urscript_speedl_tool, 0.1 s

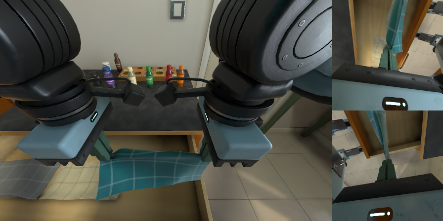R 83 219 109, 1 100 -1, 0 1 100, 2. L -128 219 112, 0 100 0, 0 0 -100, 3. Base. Head 0 42. Camera 1189, 0 67 74, 100 0 0

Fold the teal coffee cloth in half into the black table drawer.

speedl(in_tool([0.002, -0.053, 0.068, 0.00, 0.00, 0.00]), a=5) # right
rq_move(254) # right
speedl(in_tool([0.001, 0.051, 0.068, 0.00, 0.00, 0.00]), a=5) # left
rq_move(255) # left
set_base([0.000, 0.000, 0.00])
set_head([0.00, 0.00])
